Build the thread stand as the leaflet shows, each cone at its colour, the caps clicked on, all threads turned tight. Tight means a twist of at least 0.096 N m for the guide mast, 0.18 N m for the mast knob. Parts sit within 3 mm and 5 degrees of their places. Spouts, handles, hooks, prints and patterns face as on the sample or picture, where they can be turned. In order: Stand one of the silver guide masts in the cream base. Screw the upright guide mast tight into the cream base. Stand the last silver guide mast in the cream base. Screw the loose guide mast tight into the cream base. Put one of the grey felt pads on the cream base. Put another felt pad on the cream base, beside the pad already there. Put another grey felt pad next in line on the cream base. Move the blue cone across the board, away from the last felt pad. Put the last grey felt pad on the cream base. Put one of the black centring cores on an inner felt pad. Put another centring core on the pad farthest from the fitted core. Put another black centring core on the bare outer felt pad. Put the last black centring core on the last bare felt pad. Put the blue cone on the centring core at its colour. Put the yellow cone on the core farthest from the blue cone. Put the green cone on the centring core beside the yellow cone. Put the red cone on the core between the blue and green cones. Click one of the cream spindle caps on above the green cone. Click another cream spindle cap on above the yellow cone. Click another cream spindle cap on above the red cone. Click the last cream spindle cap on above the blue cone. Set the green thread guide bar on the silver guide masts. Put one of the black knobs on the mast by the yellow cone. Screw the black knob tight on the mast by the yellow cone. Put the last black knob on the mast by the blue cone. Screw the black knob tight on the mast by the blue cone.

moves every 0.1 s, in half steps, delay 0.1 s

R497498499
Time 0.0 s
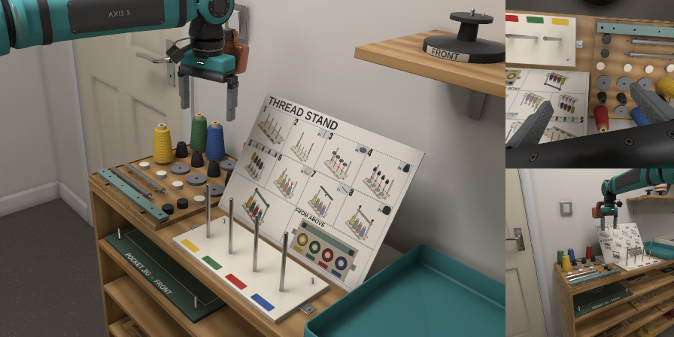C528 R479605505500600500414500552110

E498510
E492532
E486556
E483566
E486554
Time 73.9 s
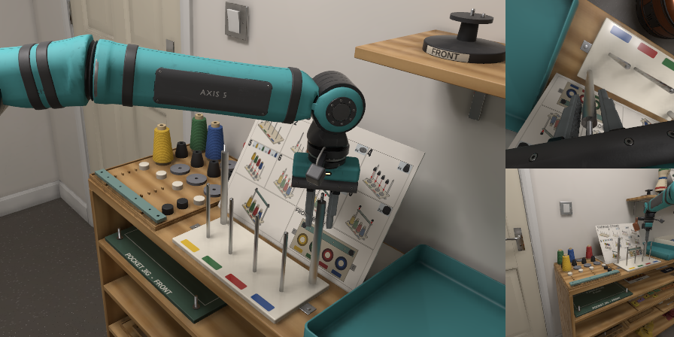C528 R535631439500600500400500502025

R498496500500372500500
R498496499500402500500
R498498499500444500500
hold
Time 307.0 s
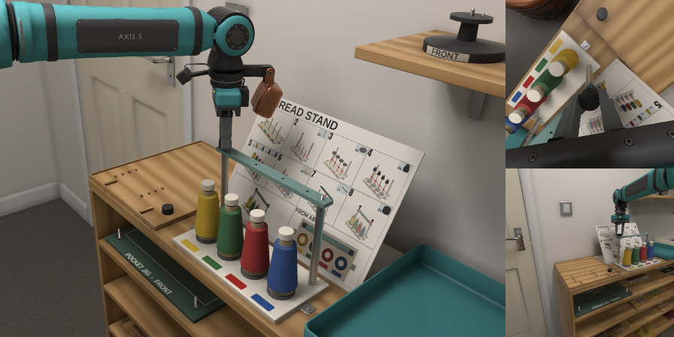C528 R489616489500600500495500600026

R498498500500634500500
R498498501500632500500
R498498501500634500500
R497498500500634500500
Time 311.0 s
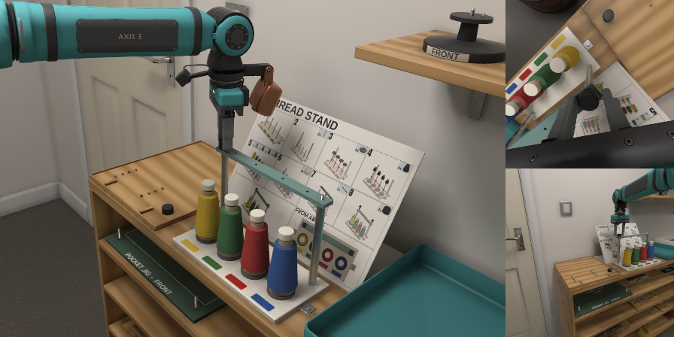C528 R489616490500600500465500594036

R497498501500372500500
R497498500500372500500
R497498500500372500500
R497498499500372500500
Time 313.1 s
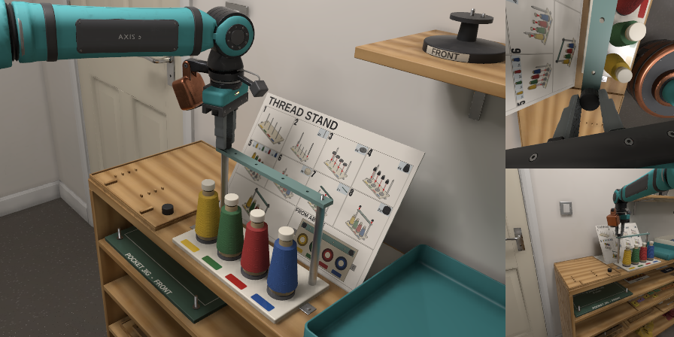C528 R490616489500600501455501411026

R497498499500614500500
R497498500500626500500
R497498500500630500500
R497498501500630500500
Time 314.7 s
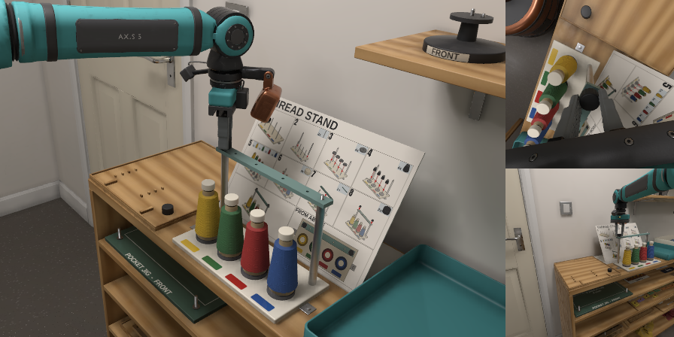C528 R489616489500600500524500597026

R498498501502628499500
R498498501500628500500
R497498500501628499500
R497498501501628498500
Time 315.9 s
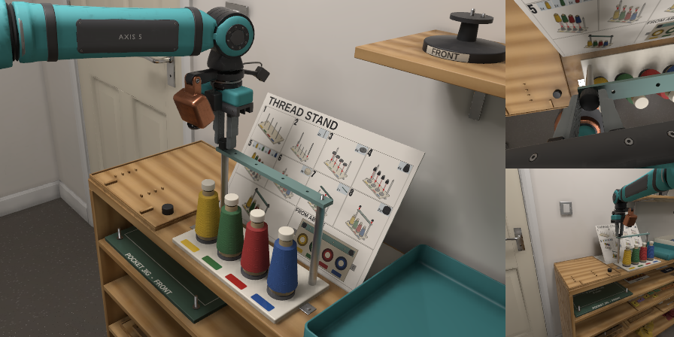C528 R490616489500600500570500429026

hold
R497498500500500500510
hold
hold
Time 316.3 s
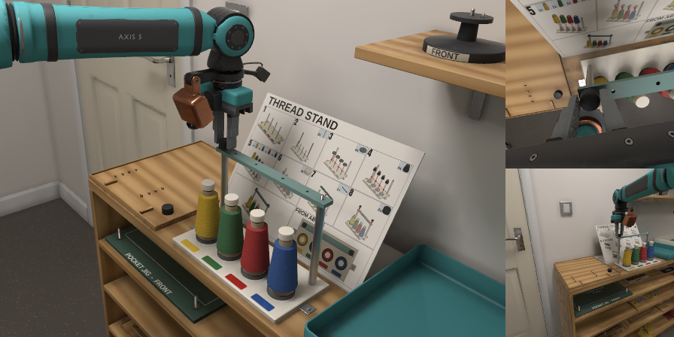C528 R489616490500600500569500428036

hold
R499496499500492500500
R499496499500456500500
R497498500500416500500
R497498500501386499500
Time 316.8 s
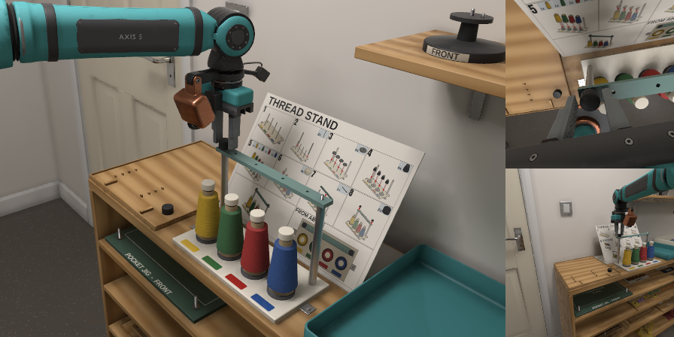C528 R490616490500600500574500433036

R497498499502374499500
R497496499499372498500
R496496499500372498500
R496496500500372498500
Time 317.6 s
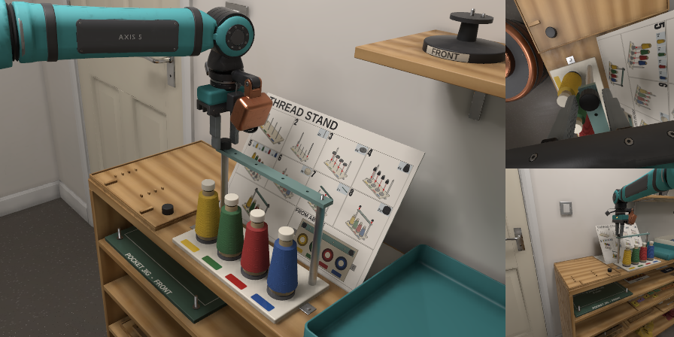C528 R489616490500600500572500569036

R497496500499372498500
R497498499500372500500
R496498499502372500500
R496498498502372500500
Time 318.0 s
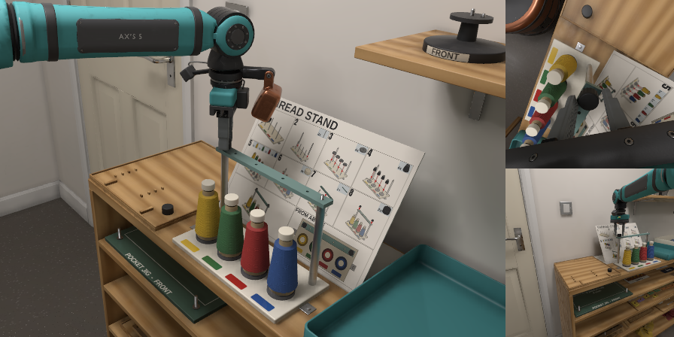C528 R490616490500600500503500600036

R496496499500372500500
R498496499500372500500
R498498499500372500500
R499498499500372500500
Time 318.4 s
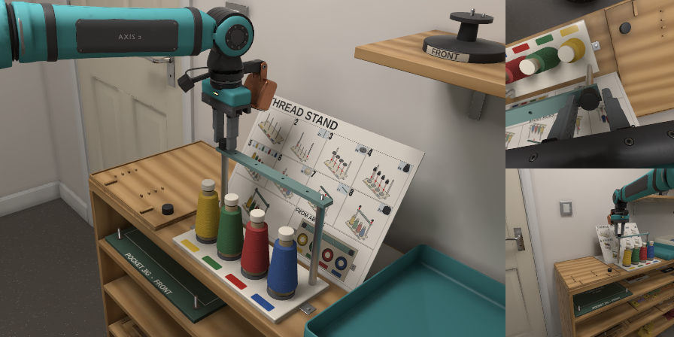C528 R489616490500600500432500573036

R497498500500372500500
R497496499500372500500
R498496499500372500500
R498496498500372500500
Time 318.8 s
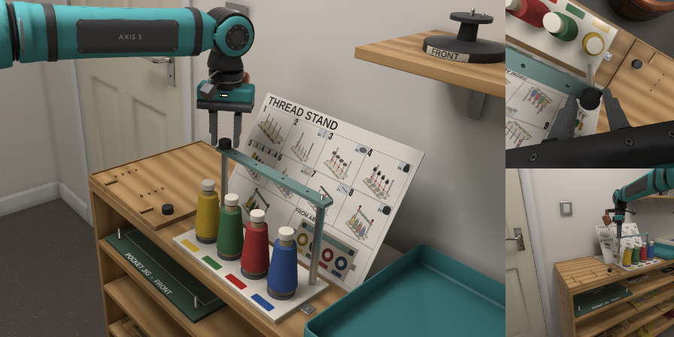C528 R490616490500600500400500504036

R496498499500372500500
R497498501500372500500
R497498501500380500500
R497498500500416500500
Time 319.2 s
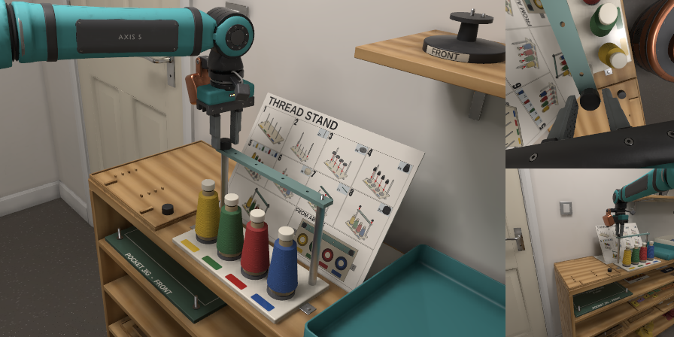C528 R489616489500600500426500433036

R497498500500456500500
hold
R497496499500498500480
hold
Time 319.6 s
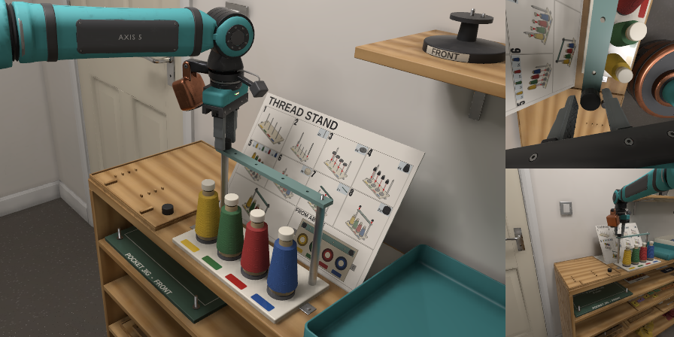C528 R490616490500600500456500410036

hold
hold
hold
hold
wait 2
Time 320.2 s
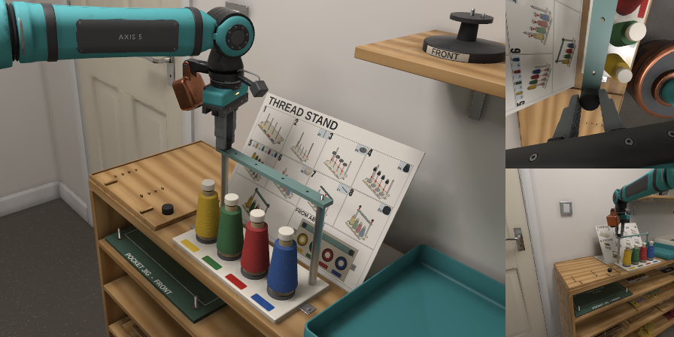C528 R489616489500600500456500410026

R498498501500508500500
R498498501500544500500
R498498501500584500500
R497498499500614500500
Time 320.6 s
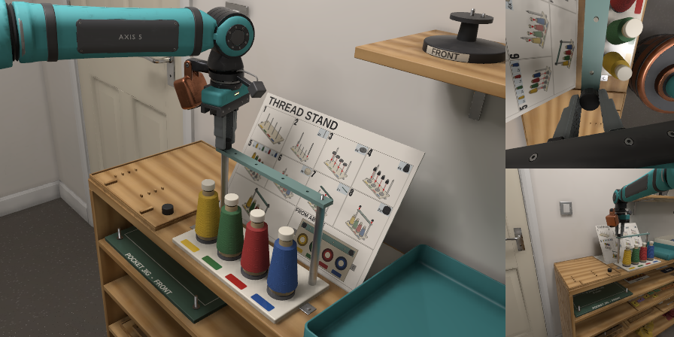C528 R489616489500600500444500417026

R497498500500626500500
R497498500500630500500
R497498501500630500500
R497498501500628500500
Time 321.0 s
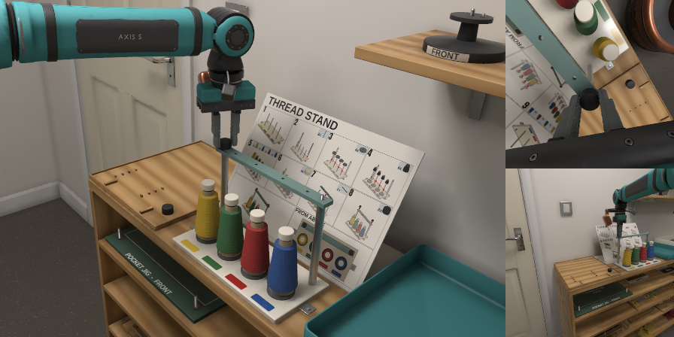C528 R489616489500600500403500478026

R498498500500628500500
R498498500502628500500
R498498501502628499500
R498498501502628499500
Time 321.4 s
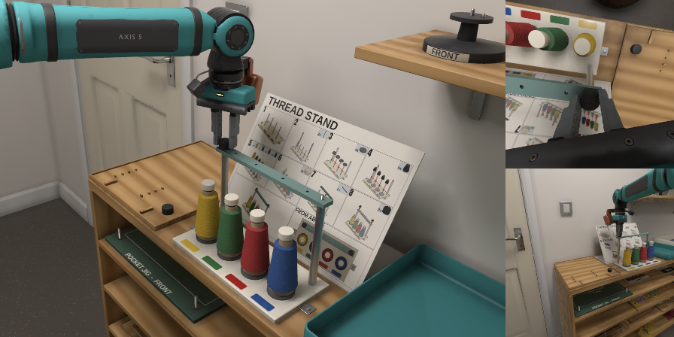C528 R489616489500600500415500552026

R498498501500628500500
R497498500500628500500
R497498501501628498500
R497498501503628499500
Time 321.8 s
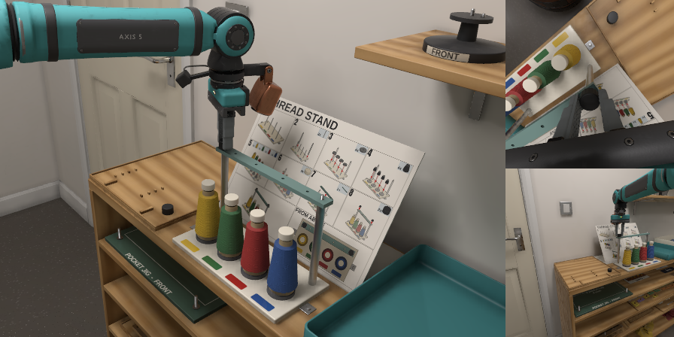C528 R489616489500600500476500597026

R498498500502628500500
R498498500502628500500
R498498500502628500500
R498498501502628499500
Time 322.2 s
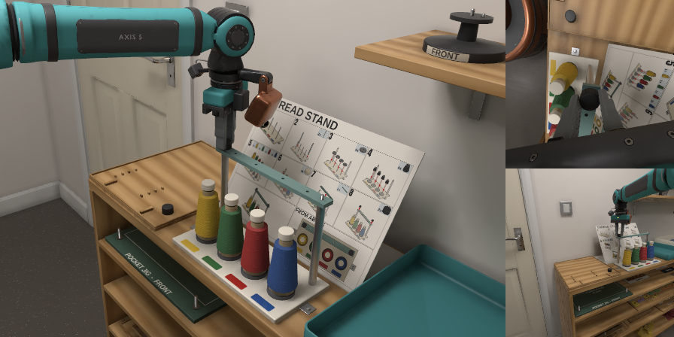C528 R489616489500600500551500586026

R498498501502628499500
R497498500501628499500
R497498501500628500500
R498498499500628500500
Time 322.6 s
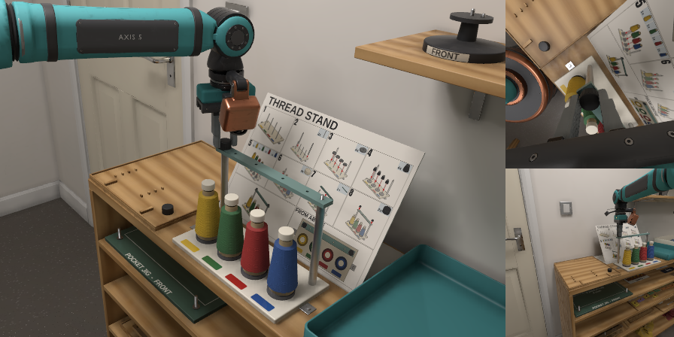C528 R489616489500600500597500526026

R498498500500628500500
R498498500500628500500
R498498500500622500500
R498498501500586500500
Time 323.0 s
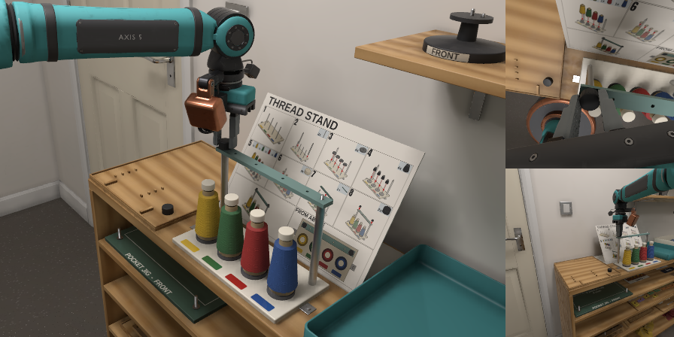C528 R489616489500600500587500450026

hold
hold
R497498500501502499500
hold
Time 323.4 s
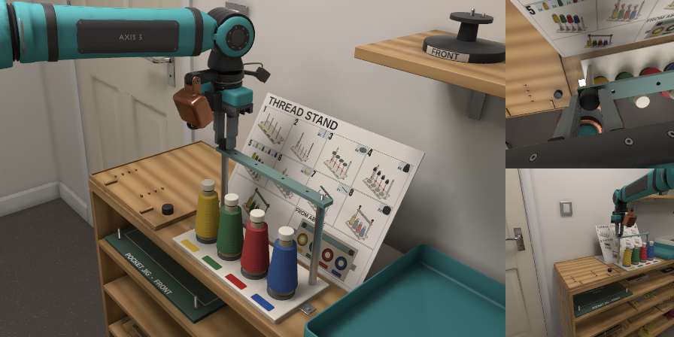C528 R489616489500600500569500428026

hold
R497498500500500500510
hold
hold
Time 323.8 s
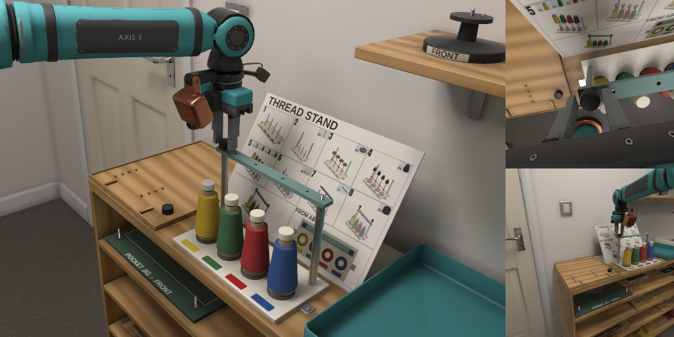C528 R489616490500600500569500428036

hold
R499496499501492499500
R499496499501456499500
R499498499499414499500
R497498500499384499500
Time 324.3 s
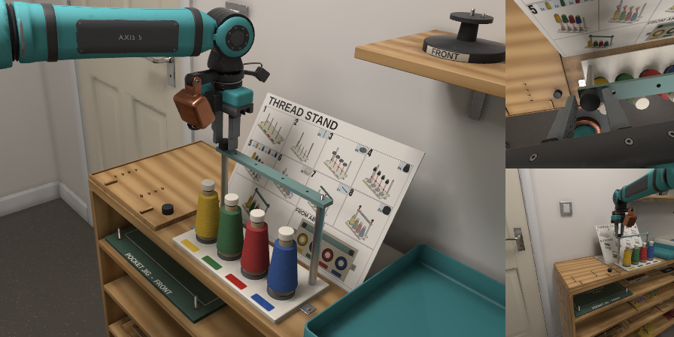C528 R490616490500600501574500433036

R497498499499374498500
R496496500500372500500
R496496499500372500500
R498498500500372500500
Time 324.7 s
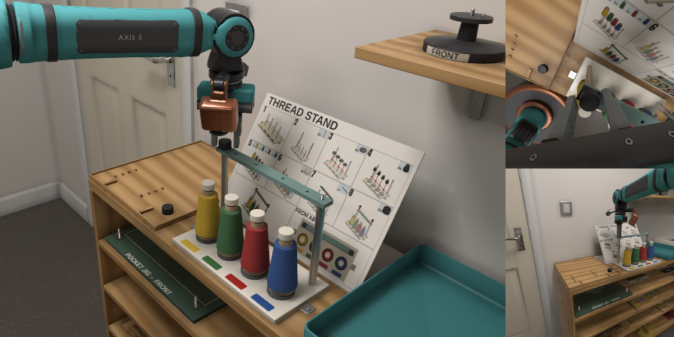C528 R490616489500600500600500499036

R498498500500372498500
R498498499501372498500
R496496500500372500500
R496496499499372499500
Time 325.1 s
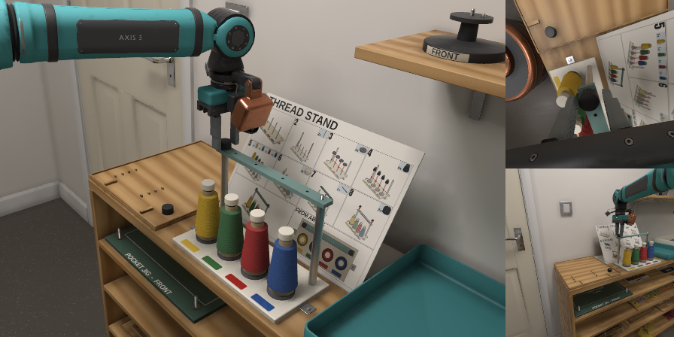C528 R490616490500600500572500569036

R497498500499372498500
R497498499500372500500
R498498498500372500500
R498496498500372500500
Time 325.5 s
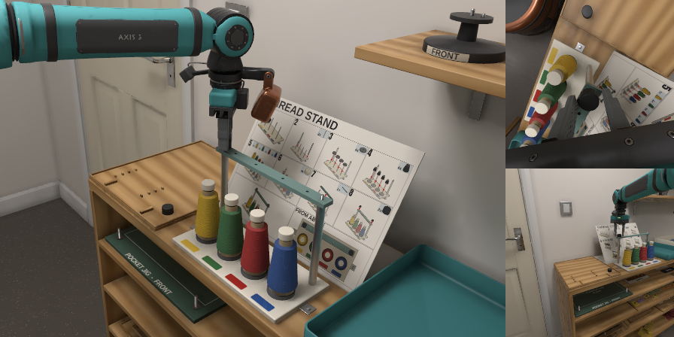C528 R489616490500600500502500600036

R498496500500372500500
R496496499500372500500
R497498501500372500500
R497498500501372499500
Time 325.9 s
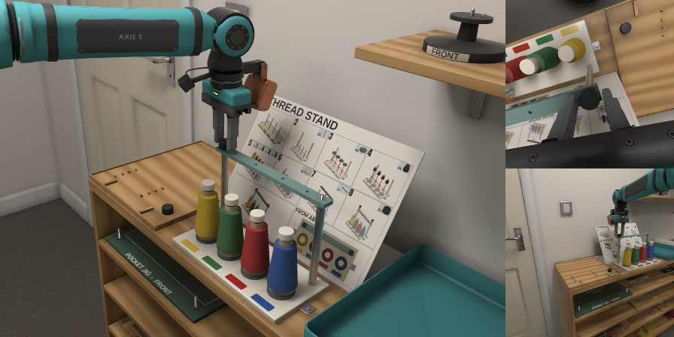C528 R490616490500600500432500573036

R497498500500372500500
R497498499500372500500
R498498499500372500500
R498496498500372500500
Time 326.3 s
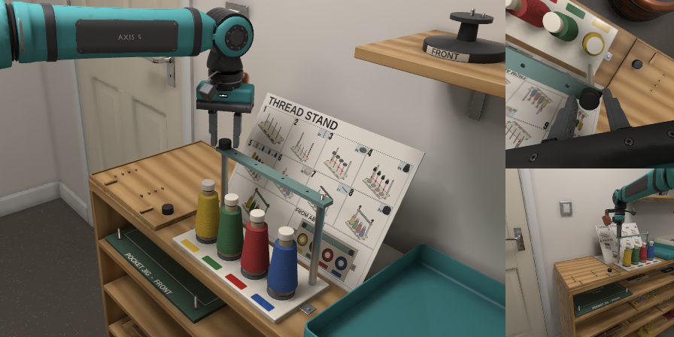C528 R489616490501600500400501504036

R498496498500372500500
R498496499500372500500
R497498501500380500500
R497498500500416500500
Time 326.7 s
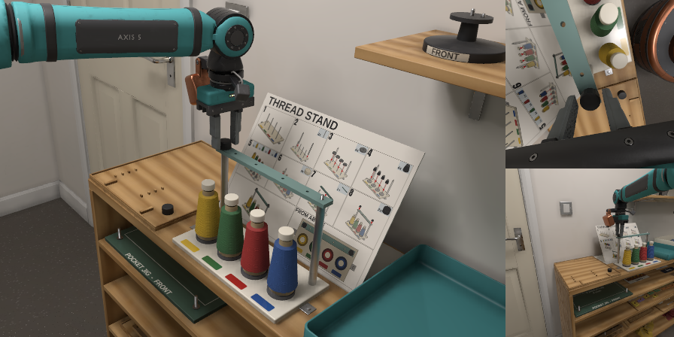C528 R490616489501600500426501433036

hold
R497496499500488500500
R497496499500498500480
hold
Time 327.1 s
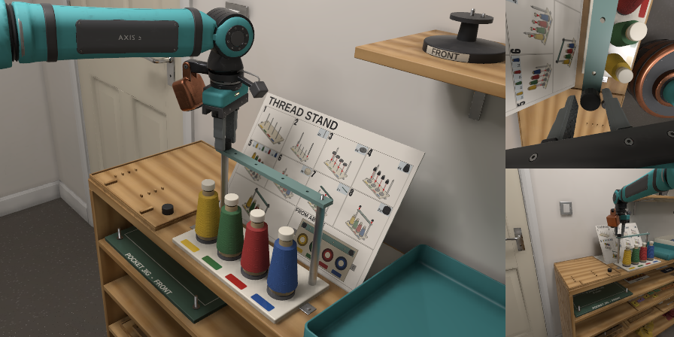C528 R490616490500600501456501410036

hold
hold
R498498501500508500500
R498498501500544500500
R497498499500584500500
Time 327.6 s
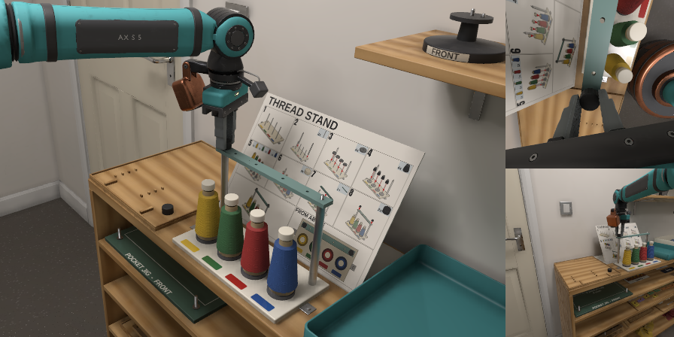C528 R490616489500600501455501411026

R497498499500616500500
R497498500500626500500
R497498500500628500500
R497498501500628500500
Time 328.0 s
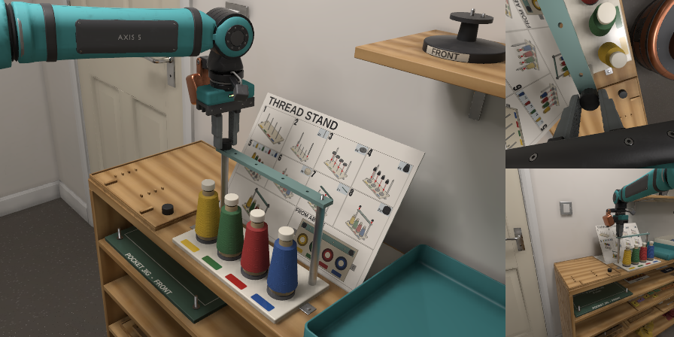C528 R490616489500600500413501451026

R497498501500628500500
R498498502502628500500
R498498500502628500500
R498498501502628499500
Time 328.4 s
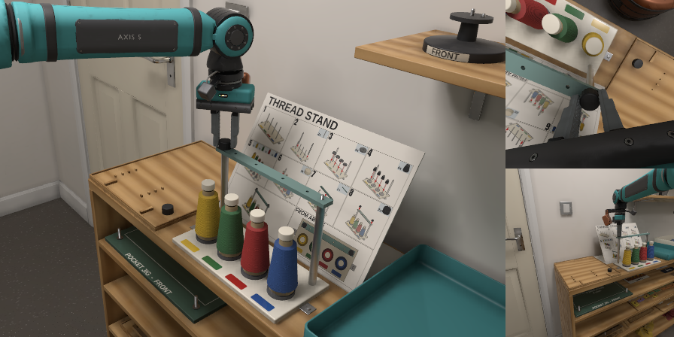C528 R489616489501600500403501525026

R498498501503628501500
R498498501503628500500
R497498500501628501500
R497498501500628500500
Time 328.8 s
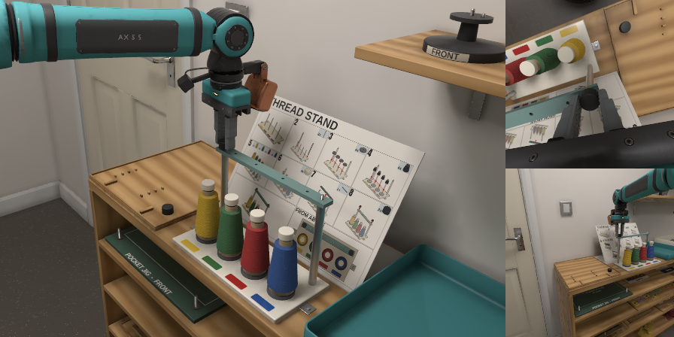C528 R489616489500600500449500586026

R497498501500628500500
R498498500502628500500
R498498500502628500500
R498498500502628500500
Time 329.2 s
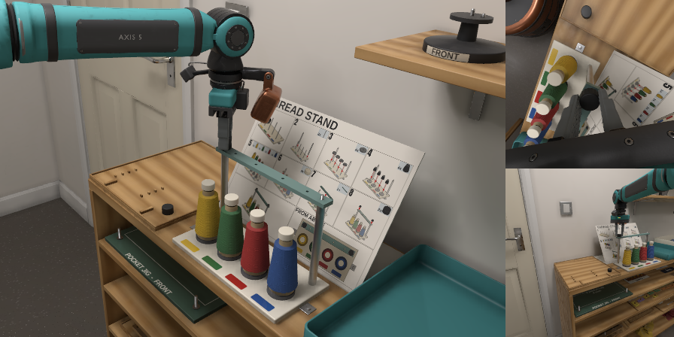C528 R489616489500600500524500597026

R498498501500628500500
R498498501502630499500
R497498500501630499500
R497498501501628498500
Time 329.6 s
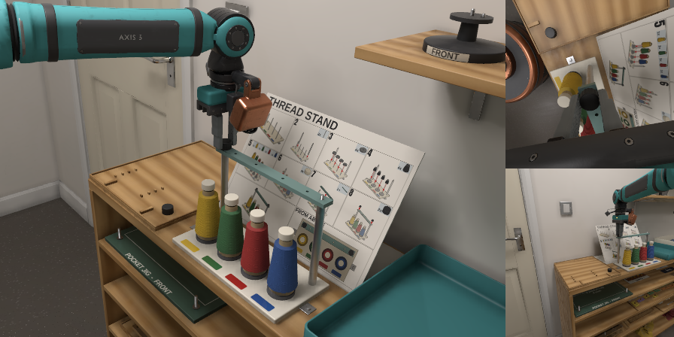C528 R489616489500600500585500552026

R498498499500628500500
R498498500500628500500
R498498500500628500500
R498498500500620500500
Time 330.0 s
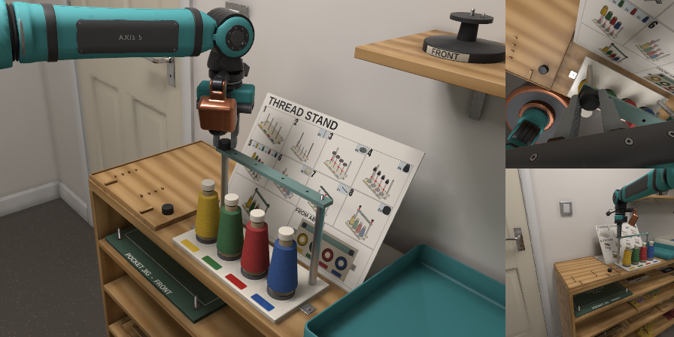C528 R489616489500600500597500477026

R497498499500584500500
R497498500500544500500
hold
hold
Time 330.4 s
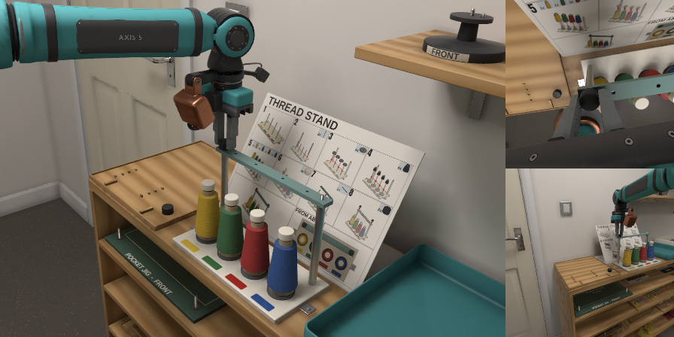C528 R489616489500600500570500429026

hold
R497498500500500500510
hold
hold
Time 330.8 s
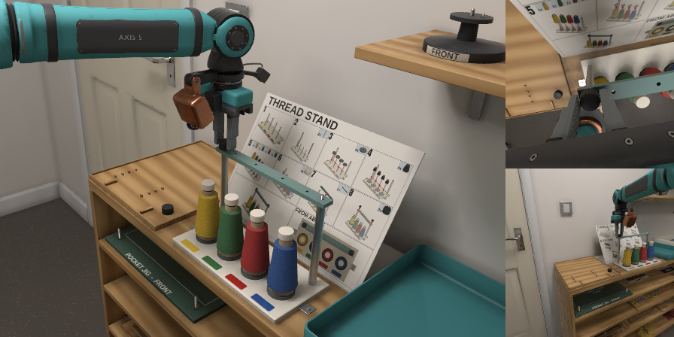C528 R489616490500600500569500428036

hold
R499496499501492499500
R499496499501456499500
R497496500500416500500
R497498500499386499500
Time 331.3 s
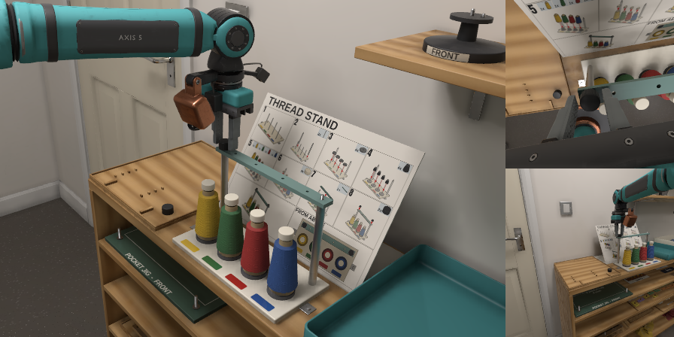C528 R490616490500600500574500433036

R497498499499374498500
R497498499500372500500
R496496499500372500500
R498498500500372500500
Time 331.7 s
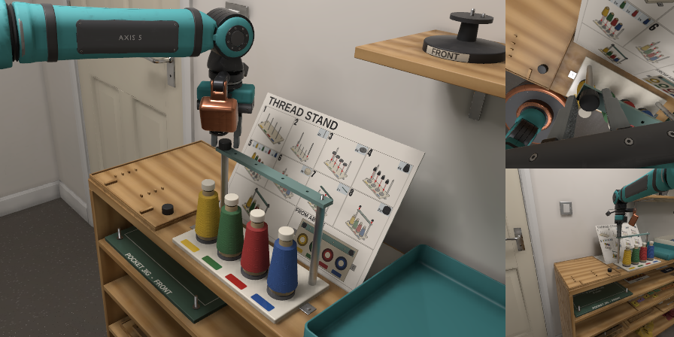C528 R490616490500600500600500499036

R496498499500372498500
R496498499501372498500
R497496498501372498500
R497496500500372500500
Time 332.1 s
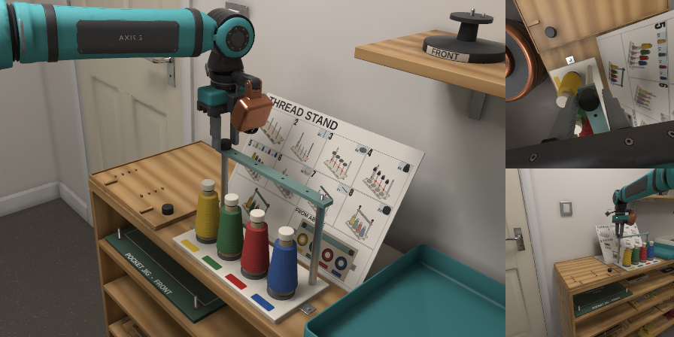C528 R490617490500600500572500569036

R497496500499372498500
R497498499499372498500
R498498498500372498500
R498498498500372500500
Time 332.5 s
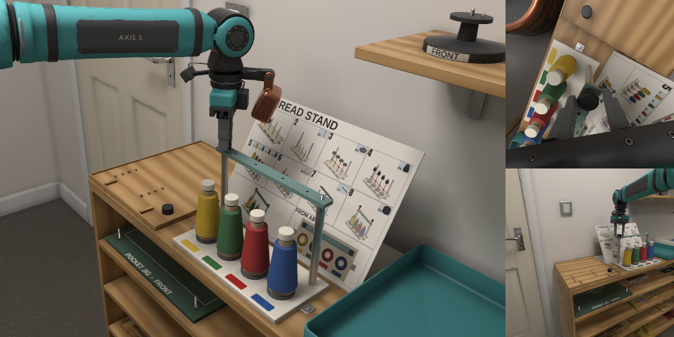C528 R489616490500600500503500600036

R498498500500372500500
R498496499500372500500
R497496501500372500500
R497496500500372500500
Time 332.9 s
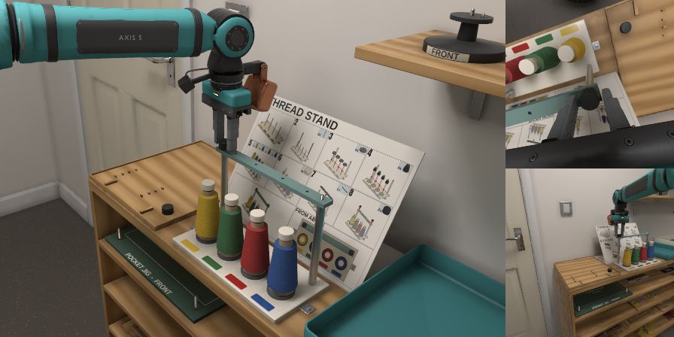C528 R490617490500600500432500573036

R497498500500372500500
R497498499500372500500
R498498499500372500500
R498498498500372500500
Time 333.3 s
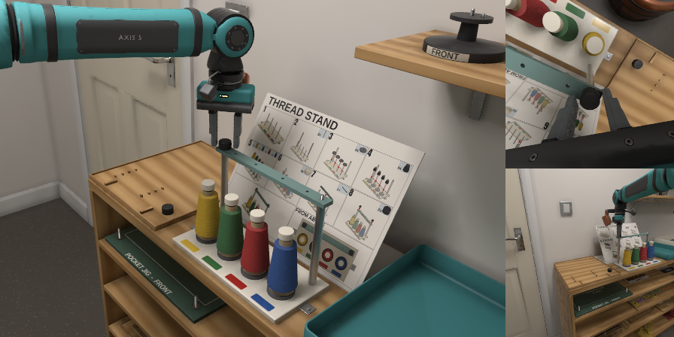C528 R490617490500600500400500504036

R496498499500372500500
R496496499500372500500
R497496501500380500500
R499496499500416500500
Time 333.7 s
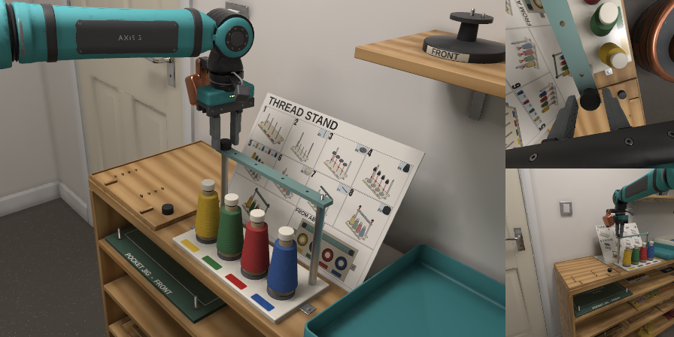C528 R489617490500600500426501433036

R497498500500456500500
hold
R497498499500498500480
hold
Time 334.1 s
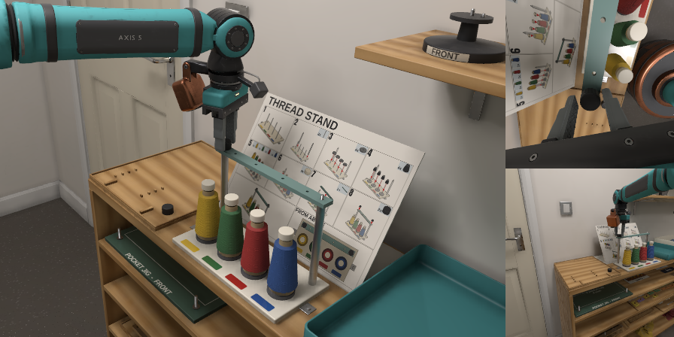C528 R489617490500600501456501410036

hold
hold
R498498501499508498500
R498498501500544500500
R498498501500586500500
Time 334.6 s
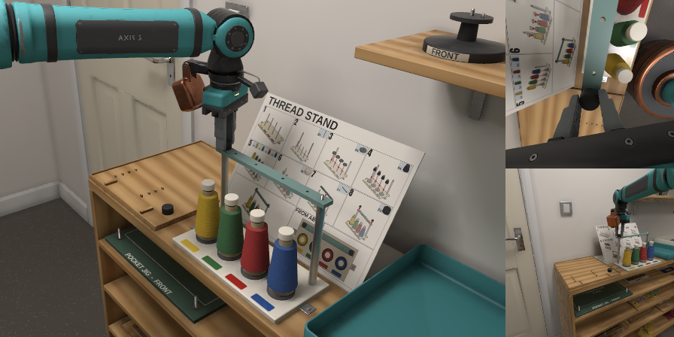C528 R489617489500600501455501410026

R497498499500616500500
R497498500500626500500
R497498500500628500500
R498498499500628500500
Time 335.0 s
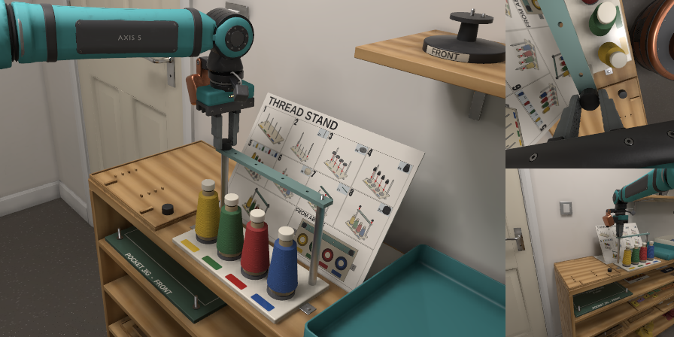C528 R489617489500600500413500450026

R498498499500628500500
R498498500500628500500
R498498500500628500500
R498498501502628499500
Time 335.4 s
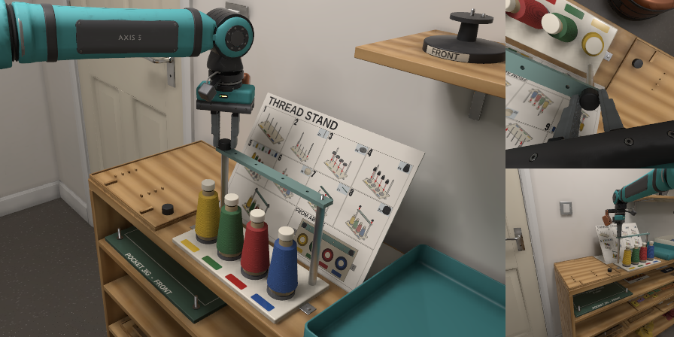C528 R490617489500600500403500525026

R497498499502630499500
R497498500503630500500
R497498500501628501500
R497498501502628501500
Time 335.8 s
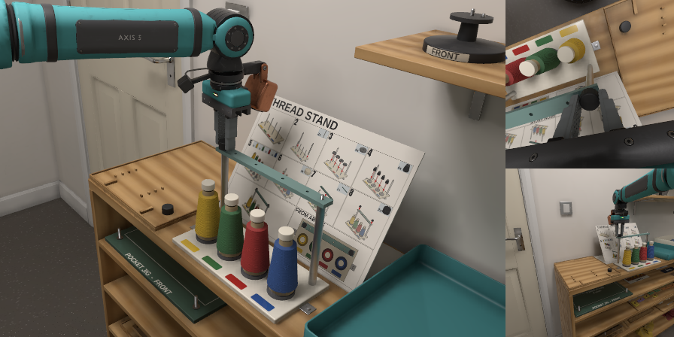C528 R490617489500600500449500586026

R497498501500628500500
R498498500500628500500
R498498500502628500500
R498498500502628500500
